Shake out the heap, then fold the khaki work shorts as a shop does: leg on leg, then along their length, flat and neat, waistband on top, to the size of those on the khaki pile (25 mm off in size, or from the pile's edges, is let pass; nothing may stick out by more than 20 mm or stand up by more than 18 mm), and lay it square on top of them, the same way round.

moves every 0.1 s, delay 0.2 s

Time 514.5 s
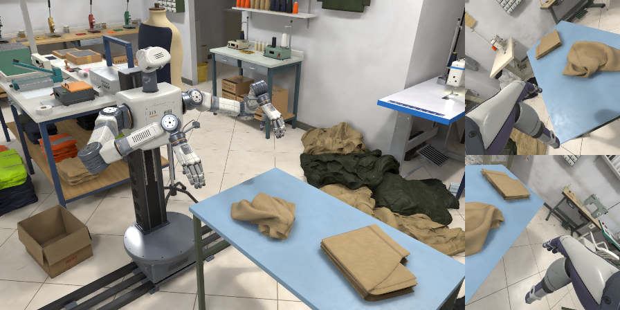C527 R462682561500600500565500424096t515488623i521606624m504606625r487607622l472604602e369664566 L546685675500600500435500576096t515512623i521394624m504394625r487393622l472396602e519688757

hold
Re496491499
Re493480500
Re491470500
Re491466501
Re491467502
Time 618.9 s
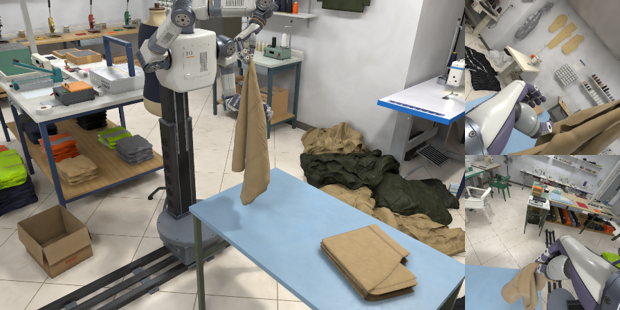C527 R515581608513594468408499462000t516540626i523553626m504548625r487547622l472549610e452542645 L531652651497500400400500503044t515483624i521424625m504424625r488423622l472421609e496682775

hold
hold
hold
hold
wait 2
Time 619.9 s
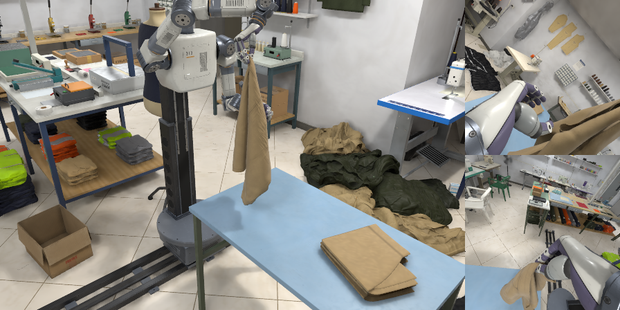C527 R515581608513594468408499462000t516540626i523553626m504548625r487547622l472549610e452542645 L531652651497500400400500503044t515483624i521424625m504424625r488423622l472421609e496682775

hold
hold
hold
hold
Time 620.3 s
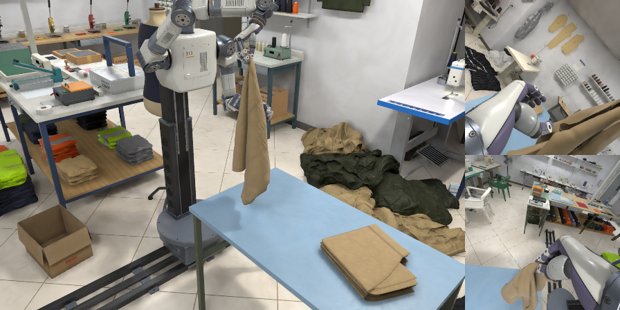C527 R515581608513594468408499462000t516540626i523553626m504548625r487547622l472549610e452542645 L531652651497500400400500503044t515483624i521424625m504424625r488423622l472421609e496682775

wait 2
L500500497t500495500i500505500m500505500r500506500l500504500
L500500494500501500500
L499501490500503500500i500505500m500505500r500506500l500504500
L499501487500504500500t500499500i500501500m500501500l500504500
L499502483500505500500t500493499i500504500m500502500
L500502479500505500500t500497500i500501500
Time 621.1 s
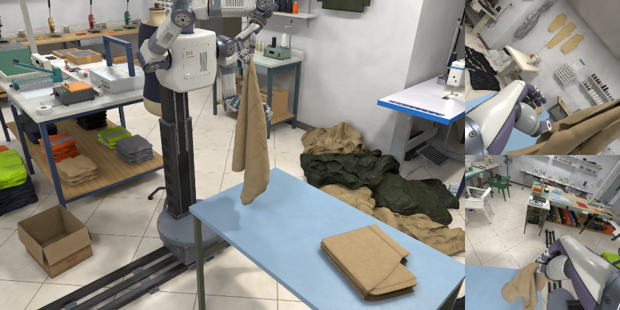C527 R515581608513594468408499462000t516540626i523553626m504548625r487547622l472549610e452542645 L531652649496500400400500504035t515478624i521429625m504428625r488429622l472425609e497682774

L500502478500505500500t500492498i500505499m500503499
L500502477500505500500t500501500i500499500m500501500
L499502478501506500500
L499501478501506500500t500504501
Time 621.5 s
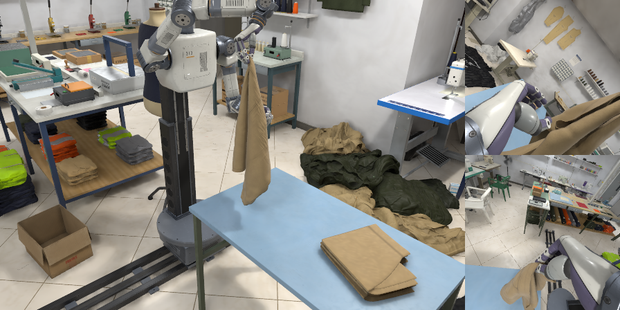C527 R515581608513594468408499462000t516540626i523553626m504548625r487547622l472549610e452542645 L531653643490500400400500510029t515474624i521431625m504430625r488430622l472428609e503682768

L500501478500506500500t500502501
L500502478500506500500
L500502480500505500500
L500501484500504500500e508498487
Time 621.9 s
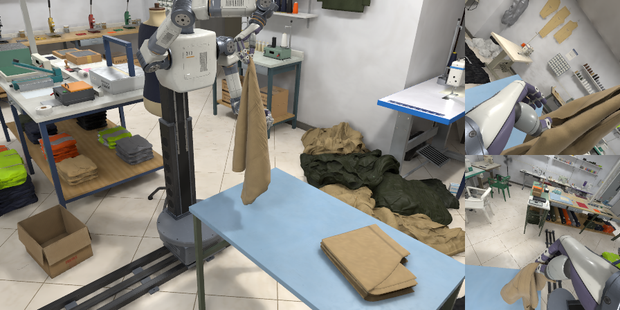C527 R515581608513594468408499462000t516540626i523553626m504548625r487547622l472549610e452542645 L530653633482500402402500518030t515476624i521431625m504431625r488430622l472428609e510681762

L499501488500503500500
L499500491500502500500
hold
L500500498
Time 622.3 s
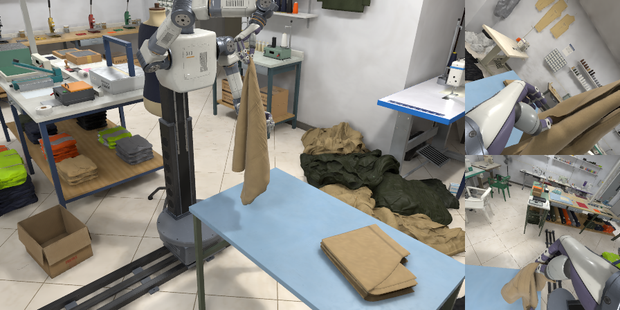C527 R515581608513594468408499462000t516540626i523553626m504548625r487547622l472549610e452542645 L530654626476500403403500524030t515476625i521431625m504431625r488430622l472428609e513680757

hold
hold
hold
hold
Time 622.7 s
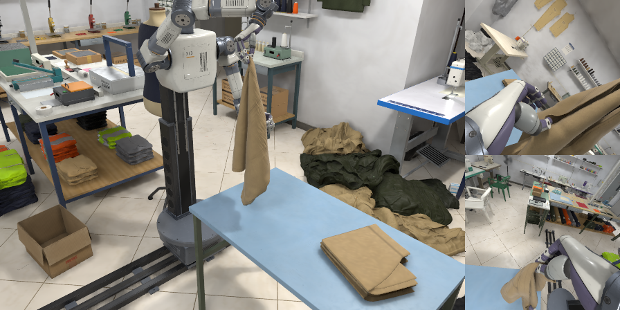C527 R515581608513594468408499462000t516540626i523553626m504548625r487547622l472549610e452542645 L530654625475500403403500525030t515476625i521431625m504431625r488430622l472428609e514680756

hold
L500500499
L500500498
L501500496
L501500495
L502500493
L501500492e508497493
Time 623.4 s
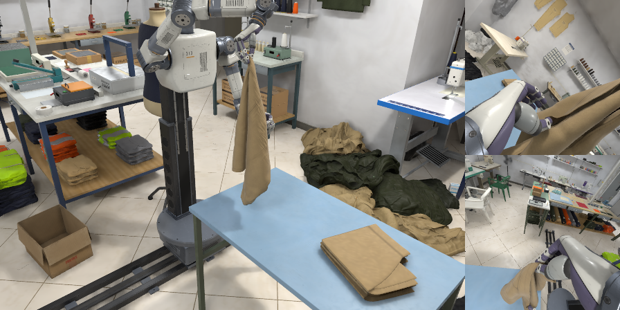C527 R515581608513594468408499462000t516540626i523553626m504548625r487547622l472549610e452542645 L530654624475500403403500525030t515476625i521431625m504431625r488430622l472428609e514679755

L501500491
L501500491
L499500491e508496492
L499499492e510495493
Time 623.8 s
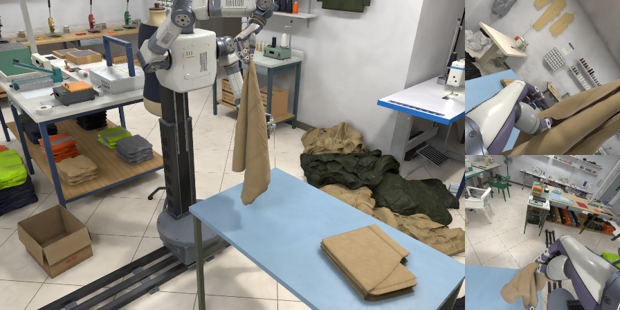C527 R515581608513594468408499462000t516540626i523553626m504548625r487547622l472549610e452542645 L531654621475500403403500525030t515476625i521431625m504431625r488430622l472428609e516679752

L499500493e510495494
L499500493e507497494
L499499495e504498495
L498500496e502499497
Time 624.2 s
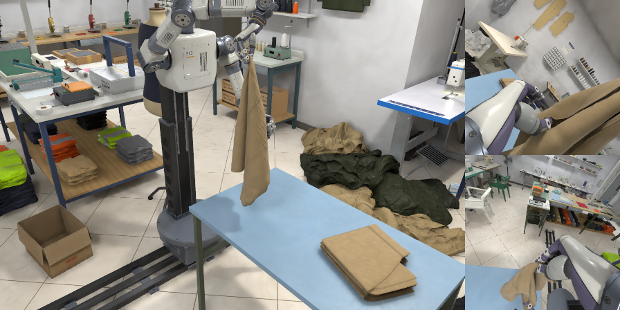C527 R515581608513594468408499462000t516540626i523553626m504548625r487547622l472549610e452542645 L531654617475500403403500525030t515476625i521431625m504431625r488430622l472428609e519677749

Le500500498
hold
hold
hold
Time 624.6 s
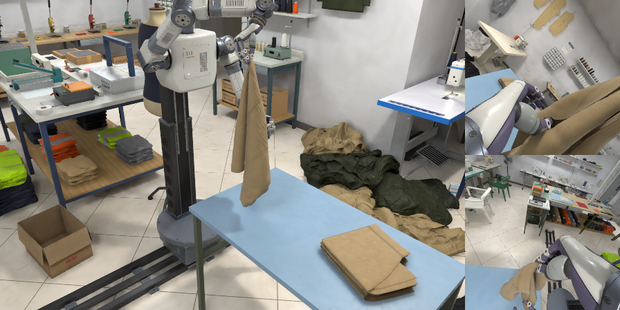C527 R515581608513594468408499462000t516540626i523553626m504548625r487547622l472549610e452542645 L530654616475500403403500525030t515476625i521431625m504431625r488430622l472428609e520677748

hold
hold
hold
hold
hold
